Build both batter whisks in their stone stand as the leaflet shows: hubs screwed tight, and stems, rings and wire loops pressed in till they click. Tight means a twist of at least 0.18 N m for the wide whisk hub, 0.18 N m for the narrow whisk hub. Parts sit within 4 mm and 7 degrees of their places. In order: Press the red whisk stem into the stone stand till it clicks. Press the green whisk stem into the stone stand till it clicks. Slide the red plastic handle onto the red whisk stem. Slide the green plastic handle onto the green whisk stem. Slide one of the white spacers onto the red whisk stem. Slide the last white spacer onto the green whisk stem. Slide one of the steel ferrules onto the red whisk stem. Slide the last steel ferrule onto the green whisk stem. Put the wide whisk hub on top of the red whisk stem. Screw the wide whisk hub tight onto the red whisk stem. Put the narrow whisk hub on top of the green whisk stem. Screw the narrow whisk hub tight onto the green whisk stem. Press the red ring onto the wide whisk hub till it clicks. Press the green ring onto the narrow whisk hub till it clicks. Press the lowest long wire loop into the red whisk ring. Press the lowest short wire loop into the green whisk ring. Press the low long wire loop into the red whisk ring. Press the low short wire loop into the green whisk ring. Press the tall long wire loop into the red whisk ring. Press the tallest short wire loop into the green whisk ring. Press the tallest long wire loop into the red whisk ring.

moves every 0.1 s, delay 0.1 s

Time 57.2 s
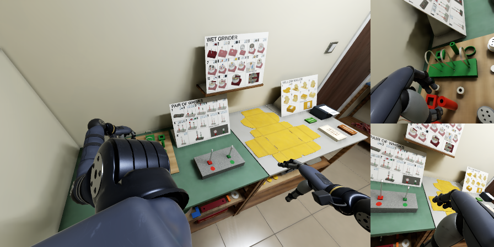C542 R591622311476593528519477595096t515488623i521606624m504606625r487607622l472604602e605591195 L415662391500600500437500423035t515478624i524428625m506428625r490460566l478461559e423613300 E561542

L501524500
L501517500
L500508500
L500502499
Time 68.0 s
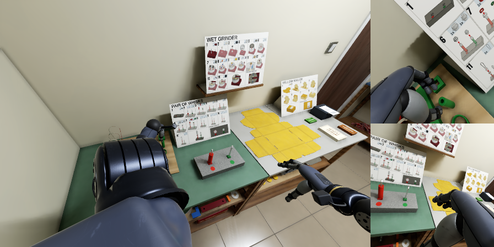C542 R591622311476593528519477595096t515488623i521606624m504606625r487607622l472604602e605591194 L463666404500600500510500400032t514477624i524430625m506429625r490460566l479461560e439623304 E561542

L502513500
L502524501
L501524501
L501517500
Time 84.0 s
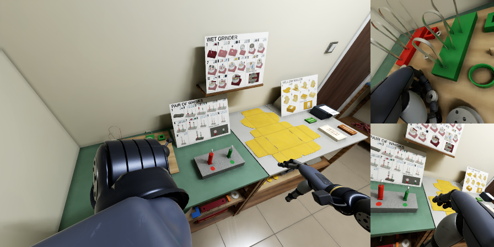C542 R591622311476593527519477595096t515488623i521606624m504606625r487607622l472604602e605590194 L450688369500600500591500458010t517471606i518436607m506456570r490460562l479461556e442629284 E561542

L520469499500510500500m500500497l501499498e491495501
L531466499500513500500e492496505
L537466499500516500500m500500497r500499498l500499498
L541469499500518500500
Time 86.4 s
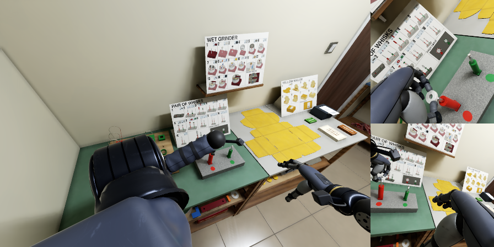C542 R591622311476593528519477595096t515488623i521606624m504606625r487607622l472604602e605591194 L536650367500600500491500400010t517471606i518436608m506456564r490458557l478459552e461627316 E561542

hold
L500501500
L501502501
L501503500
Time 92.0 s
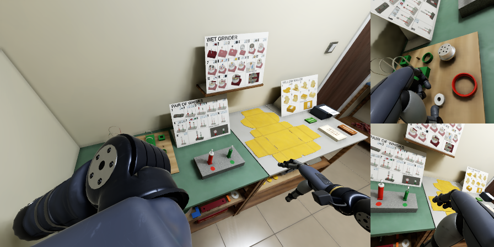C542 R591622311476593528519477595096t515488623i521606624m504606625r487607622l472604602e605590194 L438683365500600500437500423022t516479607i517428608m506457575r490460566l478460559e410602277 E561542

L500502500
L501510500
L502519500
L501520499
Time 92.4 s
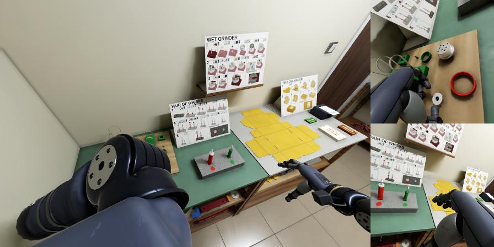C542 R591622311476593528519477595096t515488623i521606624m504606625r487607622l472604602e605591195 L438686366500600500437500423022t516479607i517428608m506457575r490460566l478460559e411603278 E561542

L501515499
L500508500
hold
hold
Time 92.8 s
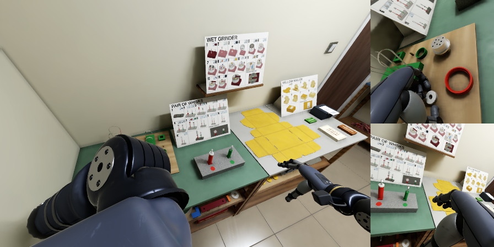C542 R591622311476593528519477595096t515488623i521606624m504606625r487607622l472604602e605591195 L439691366500600500437500423021t516479606i517428607m506457575r490460566l478460559e414607279 E561542

hold
Lt501496500i500503501
Lt501495500i500504501
hold
Lt500497500i500505500
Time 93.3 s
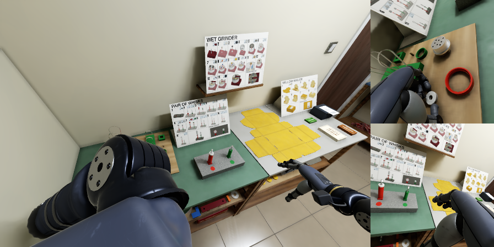C542 R591622311476593528519477595096t515488623i521606624m504606625r487607622l472604602e605591195 L439691366500600501437500423017t517476606i517430607m506457575r490460566l478460559e414607279 E561542

Lt500498500
Li500505500
Lt500498500i500504501
Lt500497500i500504501
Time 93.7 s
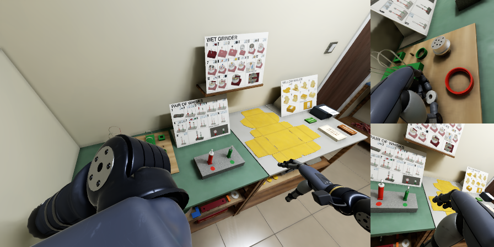C542 R591622311476593528519477595096t515488623i521606624m504606625r487607622l472604602e605591195 L439691366500600500437500423013t517473606i517434607m506457575r490460566l478460559e414607279 E561542

Li500504500
Lt500501500i500501500
Lt500499499i500503499m500500498r500499499l501500499
Lt501498499m500500497r500500497l501500497
L499501498t501497499i501504499m500500497
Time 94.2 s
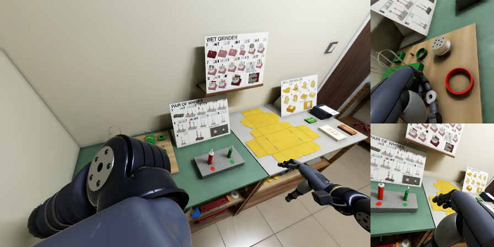C542 R591622311476593528519477595096t515488623i521606624m504606625r487607622l472604602e605591195 L439691366500600500437500423011t517472606i518435607m506457573r490460565l479460559e414607279 E561542

L499496498t500497499m500500497r500500497
L499490499i501504499m500500497r500500497l500500498
L502480500500501500500t500497499m500500497l500500498
L507473501500502500500i500505498m500500497r500500497l500500498e495493495
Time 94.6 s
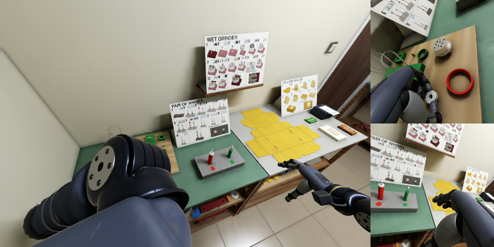C542 R591622311476593527519477595096t515488623i521606624m504606625r487607622l472604602e605591194 L439688365500600500437500423010t518471606i518436608m506457570r490460561l479460555e413605278 E561542

L516467501500504499500m500500497l500499498e503503491
L526463502500505499500e506507493
L535465504500505500500m500499498r500499498l500499498e502503502
L542470505500505501500e499500511
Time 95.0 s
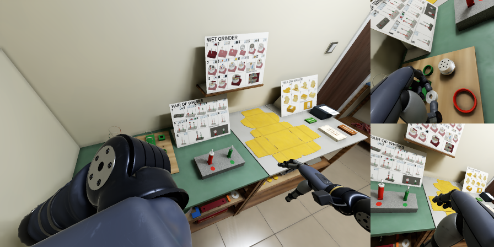C542 R591622311476593528519477595096t515488623i521606624m504606625r487607622l472604602e605591195 L447673366501600500432501427010t518471606i518436608m506457566r490460559l479459553e413605275 E561542

L546475505500506500500e501502517
L548479505499506500500m500499499r500498499e504505521
L550481505499507500500e507508525
L551484505500507499500
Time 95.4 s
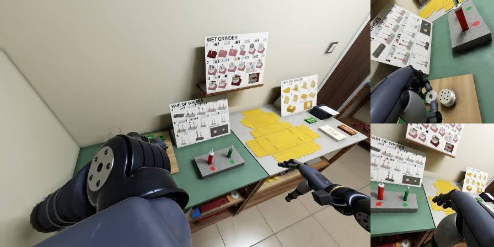C542 R591622311476593528519477595096t515488623i521606624m504606625r487607622l472604602e605591194 L468663368500600500426500433010t518471606i518436608m506455565r490458557l478459552e414606282 E561542

L552486505500507499500
L552486505500507500500
L552486505500507500500
L551487506500508499500
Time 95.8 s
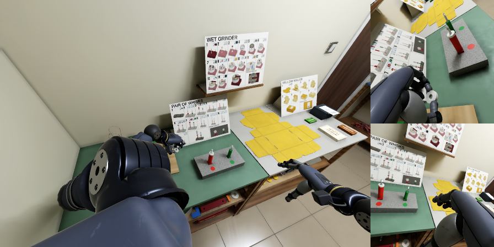C542 R591622311476593528519477595096t515488623i521606624m504606625r487607622l472604602e605591195 L491656371500600500419500441011t518471606i518436608m506455565r490458557l478459552e419610295 E561542

L552487506500508499500
L552487505500507500500
L551487505500507500500
L551487505500507500500
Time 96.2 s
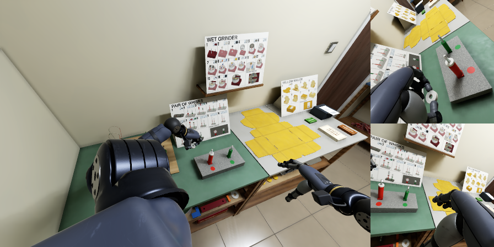C542 R591622311476593528519477595096t515488623i521606624m504606625r487607622l472604602e605591194 L514651373500600500413500451011t518471606i518436608m506455565r490458557l478459552e429613312 E561542

L552487505500507499500
L552487505501507499500e539503530
L552488505501506499500
L552490504500506499500
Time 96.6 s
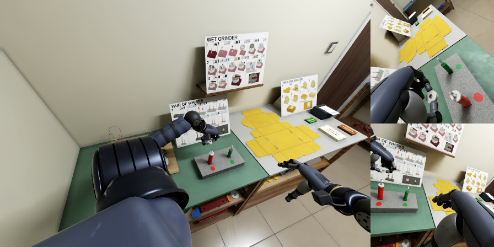C542 R591622311476593527519477595096t515488623i521606624m504606625r487607622l472604602e605591194 L536646375500600500408500460011t518471606i518436608m506455565r490458557l478459552e444614327 E561542

L553494505500506500500
L552499505500505500500
L546510504500504499500
L538521503500504499500
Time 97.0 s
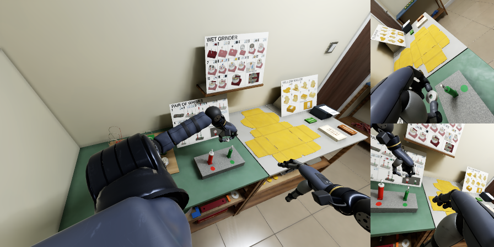C542 R591622311476593527519477595096t515488623i521606624m504606625r487607622l472604602e605591194 L559644378499600500405499468011t518471606i518436608m506455565r490458557l478459552e464614337 E561542

L522526501
L507525500501501499500
L499517499
L498506499500500499500
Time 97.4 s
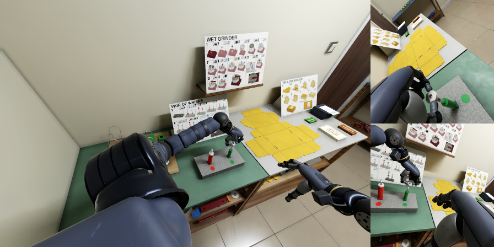C542 R590622311476593528519477595096t515488623i521606624m504606625r487607622l472604602e605591194 L567654378500600500404500471011t518471606i518436608m506455565r490458557l478459552e474616336 E561542

hold
hold
L501502499
L502503499
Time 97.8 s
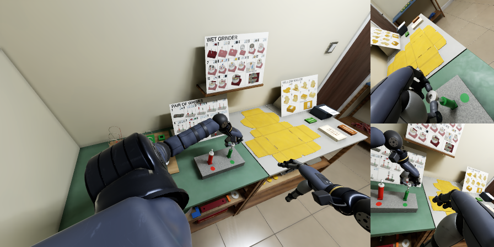C542 R591622311476593528519477595096t515488623i521606624m504606625r487607622l472604602e605591194 L567655378500600500404500471011t518471606i518436608m506455565r490458557l478459552e474616336 E561542

L501504500
L500504500t499497499i501505498
L500504500
L500505500
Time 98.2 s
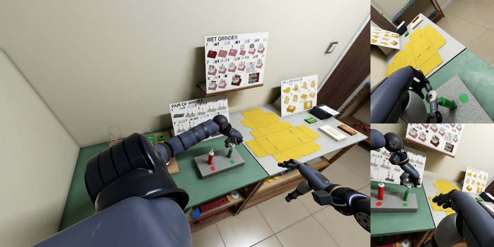C542 R591622311476593528519477595096t515488623i521606624m504606625r487607622l472604602e605591194 L567657378500600500404500471011t518471606i518436608m506455565r490458557l478459552e475617335 E561542

L500508500
L500512499
L500514500
L500514500
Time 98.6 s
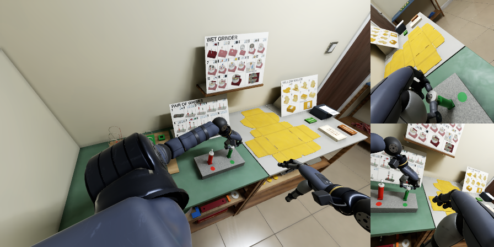C542 R591622311476593528519477595096t515488623i521606624m504606625r487607622l472604602e605591194 L567661378500600500404500471011t517471606i518436608m506455565r490458557l478459552e475617334 E561542

L500513500
L500511500
L500507499t499498499i501504498
Lm500501501r499500501l500500501
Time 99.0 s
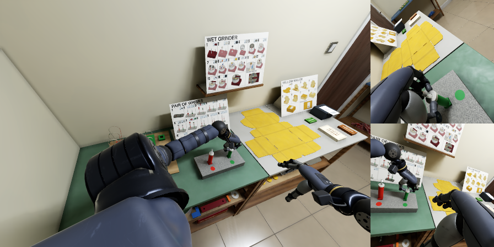C542 R591622311476593528519477595096t515488623i521606624m504606625r487607622l472604602e605591194 L567666378500600500404500471011t517471606i518436608m506455564r490458557l478459552e475619333 E561542

Lm500501502
hold
Lm500500501
Lt500497499
Lt500498499i500503499
Lt500499500i500501500
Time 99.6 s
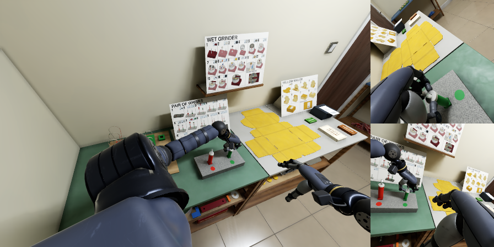C542 R591622311476593528519477595096t515488623i521606624m504606625r487607622l472604602e605591194 L567666378501600500404501471010t517471606i518436607m506456566r489458558l478459553e475619333 E561542

Lt500501500i500499500
Lt500503500i500497500
Lt500505501i500496500
Lt499506501i499494500m500500502r500501501l500500501
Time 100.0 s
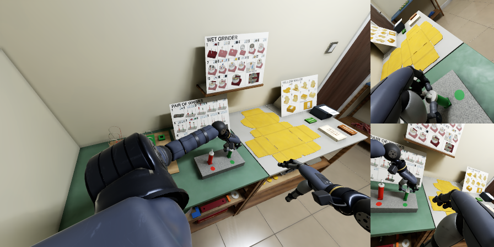C542 R591622311476593528519477595096t515488623i521606624m504606625r487607622l472604602e605591194 L567666378501600500404500471012t517472606i518434608m506456566r489458558l478459553e475619333 E561542

Lt499504500m500499504r500500503l500500502
Lt500502499m500499505r500499504l501502505
Lm500501509r500499504
Lr500500502
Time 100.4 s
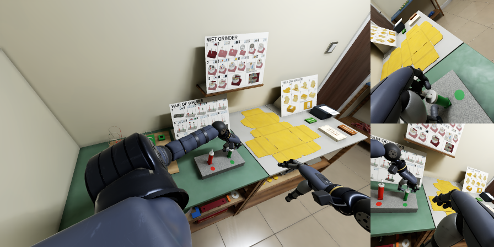C542 R591622311476593528519477595096t515488623i521606624m504606625r487607622l472604602e605591194 L567666378501600500404500471021t516478607i517429608m506455568r490458561l478460555e475619333 E561542

Lm500501507r500500502l500500502
L500499500m500500505r500501501
L500495500
L500484500r500501501
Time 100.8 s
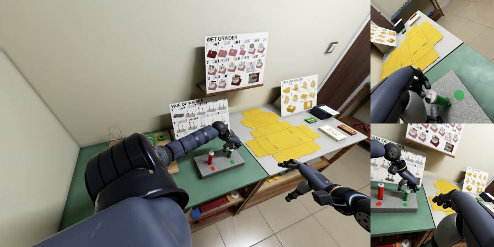C542 R591622311476593528519477595096t515488623i521606624m504606625r487607622l472604602e605591194 L567666378500600500404500471020t517478606i517428608m506457577r490458564l478461559e475619333 E561542

L500474500m500499499
L500468500r500501501
L500471500m500500496r500501501
L500484500
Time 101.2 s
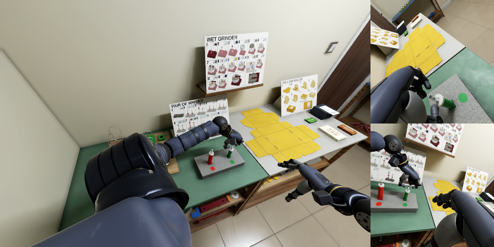C542 R591622311476593528519477595096t515488623i521606624m504606625r487607622l472604602e605591194 L567657378501600500404501471021t517478606i517428608m506456578r490459565l478461559e474617335 E561542

hold
Lr500500501
hold
Lt500500501i500500501
Lt501504507i500494509m500500508
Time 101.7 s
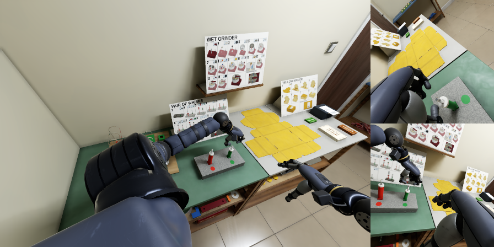C542 R591622311476593527519477595096t515488623i521606624m504606625r487607622l472604602e605591194 L567653378500600500404500471020t517478606i517428608m506456575r490460566l478461559e474616336 E561542

Lt502514515i501482516m499493527
Lt500526516i503472515m499467545
Lt499528510i504474507m500443541
Lt499520502i503488501m501452523
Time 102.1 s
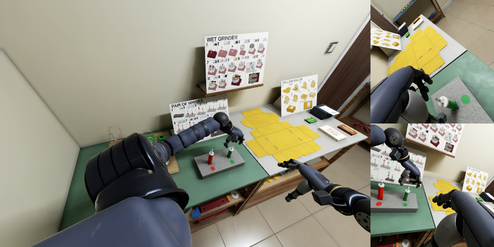C542 R591622311476593528519477595096t515488623i521606624m504606625r487607622l472604602e605591194 L567653378500600500404500471060t518497623i519403625m505440613r490460566l478461559e474616336 E561542

Lt498509499i504495499m501470504
Lt498504499m501486500
Lm500491500
Lt499499501i501502501m500499500
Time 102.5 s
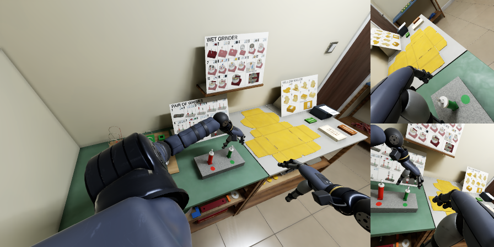C542 R591622311476593528519477595096t515488623i521606624m504606625r487607622l472604602e605591194 L567653378500600500404500471096t515512623i523395624m506396626r490460566l478461559e474616336 E561542

L493494502500499500500t500486501i501512501m500511499e496501499
L483486504500497500500t500489501i500514501
L470483506500495500500t500487501i500511500m500512500
L457484508500493500500i500510499m500513500
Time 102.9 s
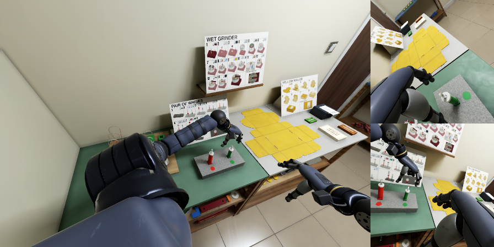C542 R590622311476593527519477595096t515488623i521606624m504606625r487607622l472604602e605590194 L562649379501600500405501468080t515501626i524407626m506405625r490460566l478461559e471616336 E561542

L449486510500492500500t500495499i500511500m500512501
L448489511500491501500t500492499i500512500m500512500
L448491511499490501500t500491499i500512500m500512500
L448492511499489500500t500490500i500512500m500512500e464495485
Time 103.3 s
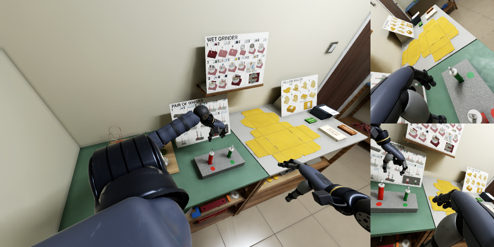C542 R591622311476593528519477595096t515488623i521606624m504606625r487607622l472604602e605590194 L541643384500600500410501456057t515492625i524420626m506420626r490460566l478461559e454612335 E561542

L448493511500489500500t500489500i500505500m500505500e468498482
L447494511500489501500t500489500i500504500m500504500e471498481
L447493511500488501500t500499500i500502500
L447493511500488501500t500497499i500505499m500506499r500500498l501500498
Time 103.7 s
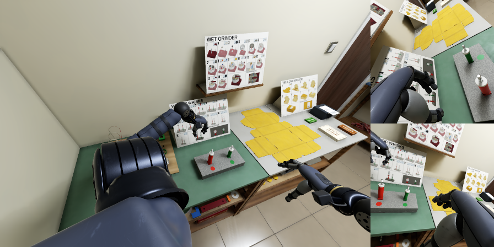C542 R591622311476593528519477595096t515488623i521606624m504606625r487607622l472604602e605591194 L518640389501600500419501441036t515479624i524429625m506429625r490460566l478461559e439611327 E561542

L447495511499488501500t500500499i500501500m500501500r500501500l501500500
L447494512499487500500t500494499i500502499m500502499r500500499
L447494511500487500500t500497500i500498500m500498500r500500501
L448494511500487501500t500499500i500501500m500501500
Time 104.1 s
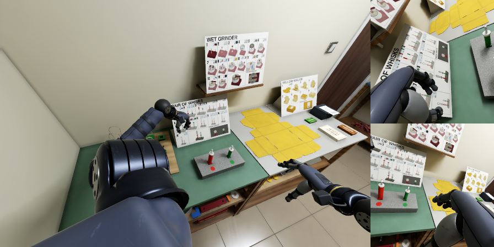C542 R591622311476593528519477595096t515488623i521606624m504606625r487607622l472604602e605591194 L494637394501600500432501427031t515477624i524432625m506432625r490460565l479461559e430610318 E561542

L448494511500487501500t500496500i500502500m500502500r500500498l500500498
L447494511500487501500t500499500i500499500m500501500r501500500l500500501
L447494511500487501500t500495500i500501500m500501500r500500498l500500499
L448494511500487501500t500502501i500498501m500497501r500500501l500500502
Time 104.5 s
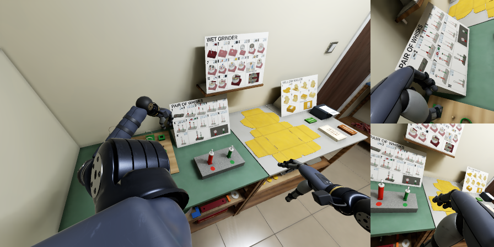C542 R591622311476593528519477595096t515488623i521606624m504606625r487607622l472604602e605591194 L471634399501600500447501415027t515475624i524432625m506433625r490460565l479461559e424609311 E561542

L448496511500487501500t500502501l500500501
L447499511500488500500m500498500
L448506511500488500500
L450514510500488501500
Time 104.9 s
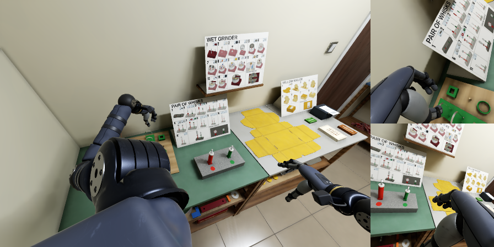C542 R591622311476593528519477595096t515488623i521606624m504606625r487607622l472604602e605591194 L448633403501600500464500407030t515476625i524431626m506430625r490460566l479461560e421608308 E561542

L455523509500489501500
L460533508500489500500
L468541507500489500500
L477547505500490501500
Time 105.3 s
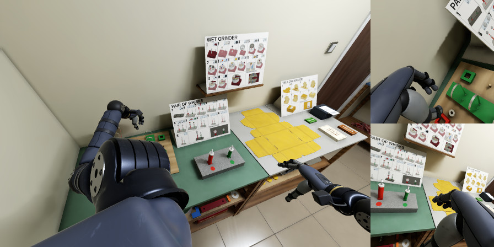C542 R591622311476593528519477595096t515488623i521606624m504606625r487607622l472604602e605591194 L429645407501600499481500402031t515476625i524431626m506430625r490460566l479461560e421609306 E561542

L485551503501491501500
L491552502501492501500
L496548501501494501500
L499540501500496500500
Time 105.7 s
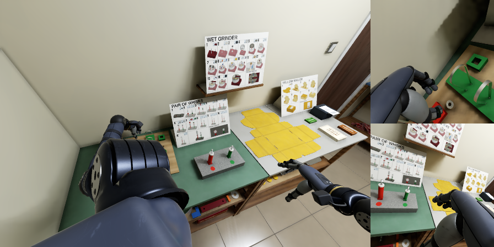C542 R591622311476593528519477595096t515488623i521606624m504606625r487607622l472604602e605591194 L422666409501600500494500400031t515476625i524431626m506430625r490460566l479461560e426614306 E561542

L501526500500498500500
L501510500
hold
hold
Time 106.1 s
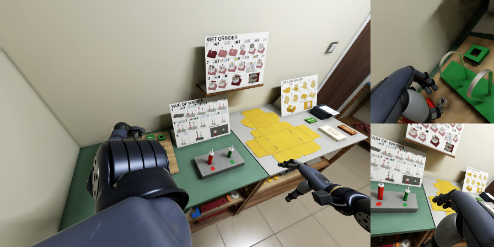C542 R591622310476593527519477595096t515488623i521606624m504606625r487607622l472604602e605591194 L422676409501600500497500400031t515476625i524431626m506430625r490460566l479461560e430616307 E561542

hold
L500502500
L501512501
L501522501
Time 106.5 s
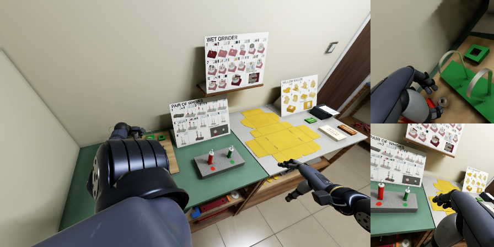C542 R591622311476593528519477595096t515488623i521606624m504606625r487607622l472604602e605591194 L422677409500600500496500400031t515476625i524431626m506430625r490460566l479461560e430617307 E561542

L501523500
L501517500
L500509500
hold
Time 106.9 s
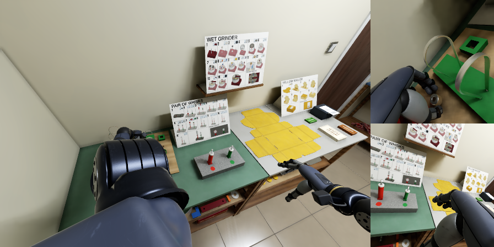C542 R591622310476593527519477595096t515488623i521606624m504606625r487607622l472604602e605591194 L422685409500600500496500400031t515476625i524431626m506430625r490460566l479461560e433618309 E561542

hold
hold
Lt500494500i500507500m500505500
hold
Lt500494500i500507500m500505500
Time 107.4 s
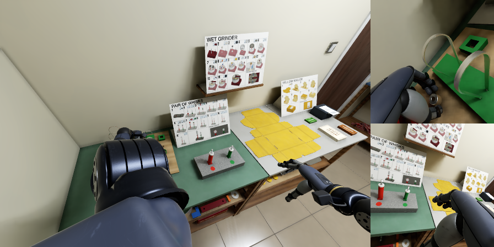C542 R591622311476593528519477595096t515488623i521606624m504606625r487607622l472604602e605591194 L422686409500600500496500400025t515474625i524434626m506433625r490460566l479461560e433618309 E561542

Lt500495500i500507499m500505500
Lt500495500i500507500m500505500
Lt500500499i500502499m500505500
Lt500497499i500501499m500501499
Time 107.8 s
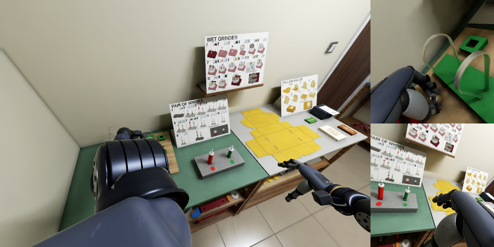C542 R591622311476593528519477595096t515488623i521606624m504606625r487607622l472604602e605591194 L422685409500600500496500400015t515469625i524441626m506438626r490460566l479461560e433618309 E561542

Lt501492498i499503499m500502499r500500499l500500498
Lt501488497i499504499m500502498r500500497l501500497
hold
L500494500i499505498m500504498r500500497l501499497
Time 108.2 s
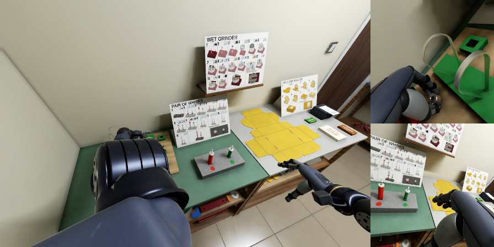C542 R591622311476593528519477595096t515488623i521606624m504606625r487607622l472604602e605591194 L422686409500600500496500400014t515468624i524441626m506438625r490460564l479461558e433618309 E561542

L501483500500502500500t501491498r500500497
L502470499500505500500m500505499l500500498
L503458498500508500500r500500497l500500498
L506451497500510500500
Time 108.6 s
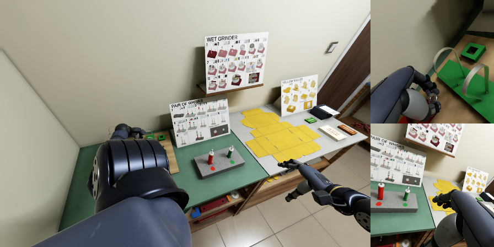C542 R591622310476593527519477595096t515488623i521606624m504606625r487607622l472604602e605591194 L423676409500600500491500400014t515468624i524441625m507438625r490460561l479460555e430616308 E561542

L510449495500512500500r500499497l500499498
L516450494500514499500
L523452492500515499500
L529456490500515500500r500499498l500499498
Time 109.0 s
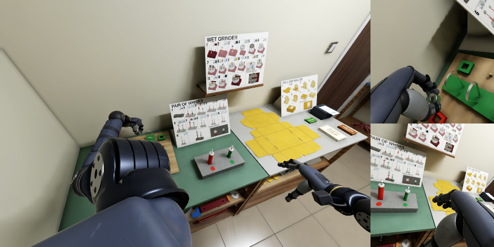C542 R591622311476593527519477595096t515488623i521606624m504606625r487607622l472604602e605591195 L429654407500600500473501404014t515468625i524441625m507438626r490459558l479459553e422611305 E561542

L534462487499516500500
L540469485499517499500
L545476484500518499500m499505498r499498499
L548482483500518500500
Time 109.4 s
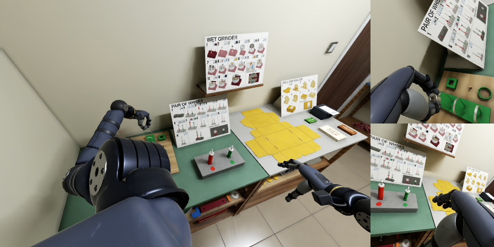C542 R591622311476593527519477595096t515488623i521606624m504606625r487607622l472604602e605591195 L444639401500600500450500413014t515468625i524441625m507438626r490458556l478458551e418607304 E561542

L550488482499518500500
L551492482499519499500
L550493482500519499500
L550494481500518499500
